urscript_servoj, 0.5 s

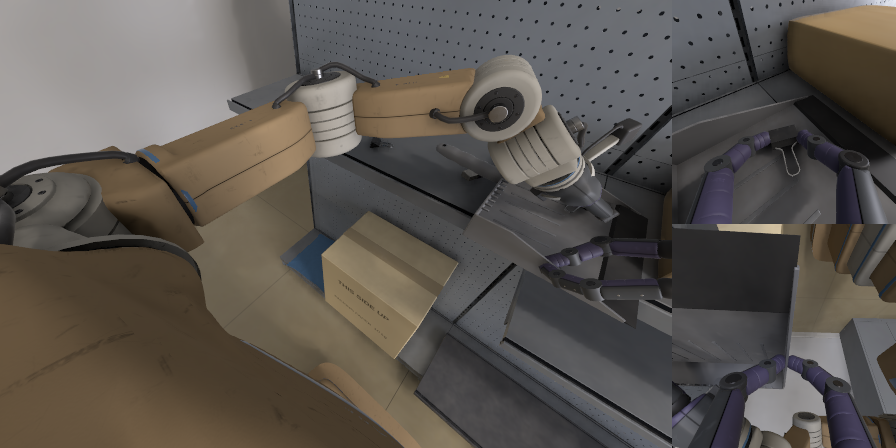R joints 109 38 -91 106 -48 25 -4, 406 -55 997, 2 71 -71, -100 2 0, 0, tips 0 -5 146, 0 10 146. L joints 92 5 -77 78 -51 -34 -159, 590 -65 990, 69 -47 -55, -56 -83 0, 28, tips 0 23 146, 0 -22 146. Torso joints 407. Camera 91 50 1273, 49 43 -75, 65 -76 0
servoj([1.9061, 0.6623, -1.5910, 1.8527, -0.8423, 0.4385, -0.0781]) # right
rq_move(255) # right
set_thumb([0.000, -0.005, 0.146]) # right
set_index([0.000, 0.010, 0.146]) # right
servoj([1.6122, 0.0809, -1.3436, 1.3543, -0.8874, -0.5953, -2.7780]) # left
rq_move(197) # left
set_thumb([0.000, 0.023, 0.146]) # left
set_index([0.000, -0.022, 0.146]) # left
set_torso([0.407])

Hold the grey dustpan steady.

servoj([1.9053, 0.6623, -1.5915, 1.8526, -0.8418, 0.4380, -0.0787]) # right
set_thumb([0.000, 0.003, 0.142]) # right
set_index([0.000, -0.002, 0.141]) # right
servoj([1.6199, 0.0889, -1.3764, 1.3587, -0.8601, -0.5756, -2.7757]) # left
rq_move(227) # left
set_thumb([0.000, 0.015, 0.144]) # left
set_index([0.000, -0.009, 0.142]) # left
